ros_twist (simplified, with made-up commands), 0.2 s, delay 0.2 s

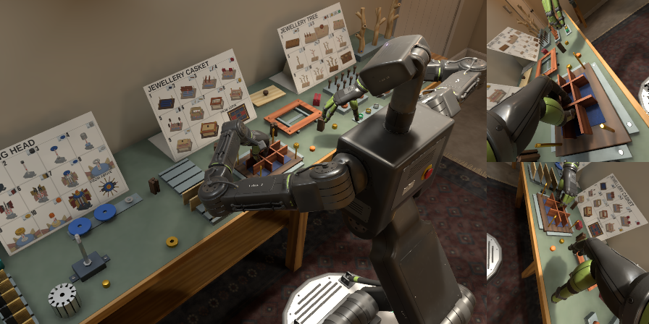R 371 -285 127, 1 0 -100, 65 76 1, 96, tips 15 -12 123, 21 106 124, 4 106 125, -13 107 122, -28 104 102. L 477 26 54, -1 -9 -100, -12 99 -9, 4, tips 15 -33 124, 16 -61 126, 7 -43 72, -10 -40 63, -22 -39 57. Base. Camera -391 886 1125, 56 -50 -67, -67 -74 -1

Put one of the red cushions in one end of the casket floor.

right_twist: {linear: {x: 0.000, y: 0.000, z: 0.000}, angular: {x: 0.00, y: 0.00, z: 0.00}}
right_gripper: {position: 0.096}
right_thumb: {thumb_x: 0.000, thumb_y: 0.000, thumb_z: 0.000}
right_index: {index_x: 0.000, index_y: 0.000, index_z: 0.000}
right_middle: {middle_x: 0.000, middle_y: 0.000, middle_z: 0.000}
right_ring: {ring_x: 0.000, ring_y: 0.000, ring_z: 0.000}
right_little: {little_x: 0.000, little_y: 0.000, little_z: 0.000}
left_twist: {linear: {x: 0.005, y: 0.003, z: 0.078}, angular: {x: 0.00, y: 0.00, z: 0.00}}
left_gripper: {position: 0.031}
left_thumb: {thumb_x: 0.000, thumb_y: 0.111, thumb_z: 0.000}
left_index: {index_x: -0.004, index_y: -0.103, index_z: 0.002}
left_middle: {middle_x: 0.000, middle_y: 0.000, middle_z: 0.000}
left_ring: {ring_x: 0.000, ring_y: 0.000, ring_z: 0.006}
left_little: {little_x: 0.004, little_y: 0.001, little_z: 0.006}
cmd_vel: {linear: {x: 0.000, y: 0.000}, angular: {z: 0.00}}
